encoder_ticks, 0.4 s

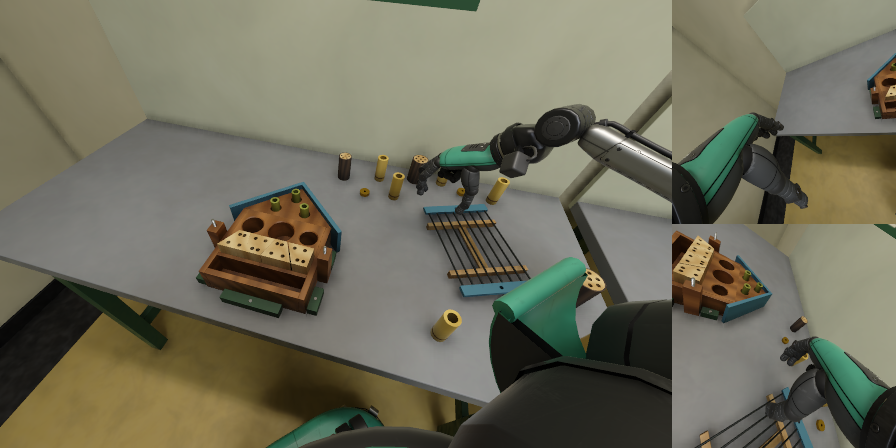R joints 120 117 -113 123 88 -58 -14, 367 -432 143, 1 0 -100, 95 32 1, 68, tips 15 5 124, 23 88 125, 6 89 125, -10 41 66, -22 40 60. L joints 108 85 -62 117 95 -91 24, 409 331 397, 0 0 -100, -99 16 0, 96, tips 15 12 123, 21 -106 124, 4 -106 125, -13 -107 122, -28 -104 102. Torso joints 271. Base. Head -28 43. Camera 114 -39 503, 58 -34 -74, -46 -88 5
3413,3383,760,3444,3055,1388,1891,68,15,5,124,23,88,125,6,89,125,-10,41,66,-22,40,60,3281,3010,1337,3376,3124,1010,2326,96,15,12,123,21,-106,124,4,-106,125,-13,-107,122,-28,-104,102,271,0,0,2048,1731,2537

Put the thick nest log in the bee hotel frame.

3448,3478,817,3261,3289,1128,1333,68,15,6,124,23,88,125,6,89,125,-10,41,66,-22,40,59,3282,3010,1337,3376,3123,1009,2326,96,15,12,123,21,-106,124,4,-106,125,-13,-107,122,-28,-104,102,270,0,0,2048,1732,2537
